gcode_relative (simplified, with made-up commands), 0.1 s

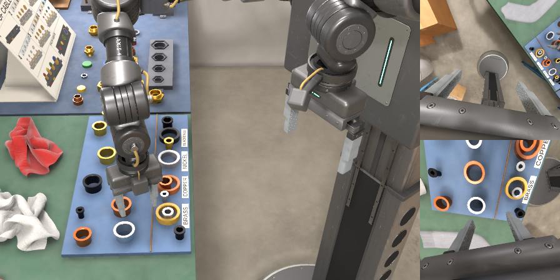R 515 -204 121, -1 0 -100, -98 20 1, 64. L 363 136 465, 0 0 -100, 0 -100 0, 110. Camera 895 547 1020, -47 -60 -65, -80 60 2

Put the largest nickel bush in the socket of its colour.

T1 G91 G1 X5.5 Y-3.9 Z-10.5 A0.2 B-0.1 C-4.1 S64.0
